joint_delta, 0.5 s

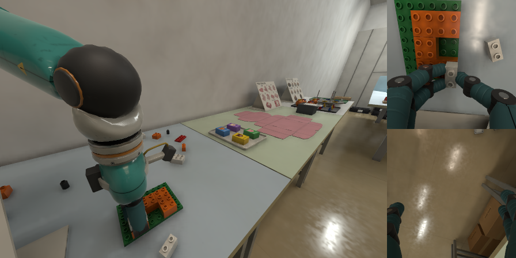R joints 74 107 -64 113 106 -85 -57, 352 -443 248, -1 0 -100, 14 99 0, 126, tips 0 -75 146, 12 74 147, -12 74 147. L joints 77 63 -89 133 -113 77 -33, 304 192 51, 4 7 -100, -54 -83 -8, 9, tips 0 13 144, 12 -13 146, -12 -13 146. Torso joints 481. Base. Head 22 22. Camera 194 34 293, 86 34 -38, 37 -93 0

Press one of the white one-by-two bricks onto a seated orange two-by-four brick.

Ri500500500m500500500 L492495496493490496499491t500470482i500525487m500526486
